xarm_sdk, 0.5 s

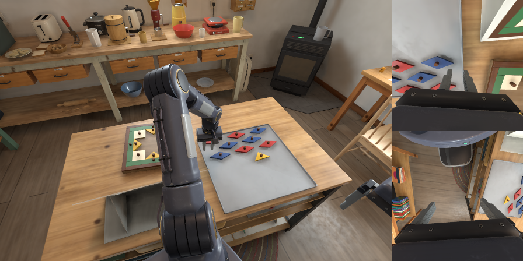R 377 2 398, 0 0 -100, 0 100 0, 110. L 330 546 93, -1 0 -100, -93 36 1, 27. Base. Head 62 46. Camera 10 72 802, 33 61 -72, 88 -47 0
right.set_servo_cartesian([377.4, 2.3, 398.5, -180.0, -0.1, -180.0])
right.set_gripper_position(850)
left.set_servo_cartesian([330.4, 545.8, 93.0, 179.7, 0.0, -111.2])
left.set_gripper_position(208)
base.move(0.0, 0.0, 0.0)
head.move(61.7, 46.0)

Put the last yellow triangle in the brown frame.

right.set_servo_cartesian([377.4, 2.2, 398.2, -180.0, 0.0, -180.0])
left.set_servo_cartesian([446.0, 486.3, 92.4, 179.8, -0.2, -109.5])
base.move(-0.1, 0.1, 0.0)
